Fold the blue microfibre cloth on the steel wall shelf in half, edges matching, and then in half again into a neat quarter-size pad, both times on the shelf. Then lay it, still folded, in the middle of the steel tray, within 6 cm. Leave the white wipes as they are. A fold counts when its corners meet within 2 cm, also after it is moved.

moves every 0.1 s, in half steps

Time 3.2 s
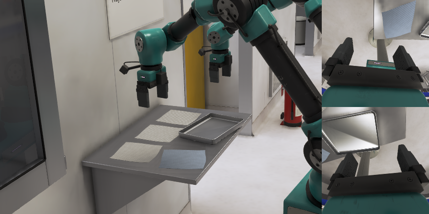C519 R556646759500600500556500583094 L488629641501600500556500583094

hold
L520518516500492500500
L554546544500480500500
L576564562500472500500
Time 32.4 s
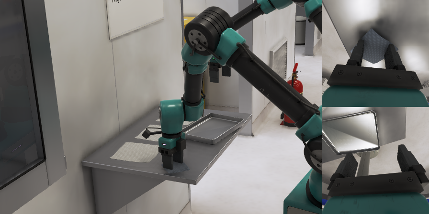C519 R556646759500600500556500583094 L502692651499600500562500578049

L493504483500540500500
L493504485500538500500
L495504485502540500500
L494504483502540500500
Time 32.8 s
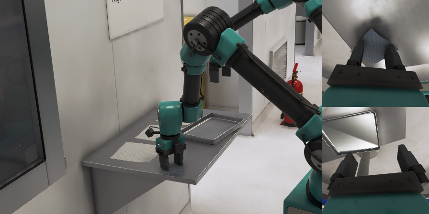C519 R556646759500600500556500583094 L500692648499600500582500557049

L494504483500540500500
L494504483500540500500
L494504483500540500500
L494504483502540500500
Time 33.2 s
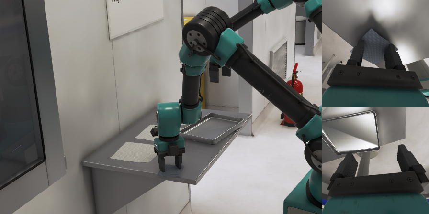C519 R556646759500600500556500583094 L499692644499600500595501530049

L495504485502536500500
L496504489500522498500
hold
hold
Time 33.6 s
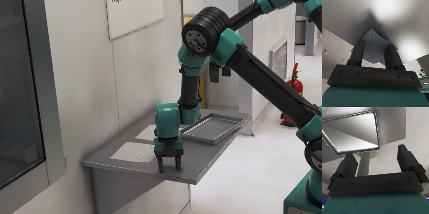C519 R556646759500600500556500583094 L498692643500600500598500517049

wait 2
L499504496
L499504494
hold
L499500496
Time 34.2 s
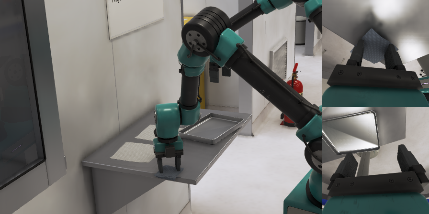C519 R556646759500600500556500583094 L498692642500600500599500517049

L500494498
L500484498
L500468500
L500458500
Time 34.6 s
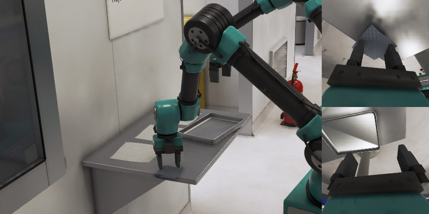C519 R556646759500600500556500583094 L498687642500600500598500517050

L500464500502494498500
L500476498501486496500
L500482498501468494500
L500486498502450491500
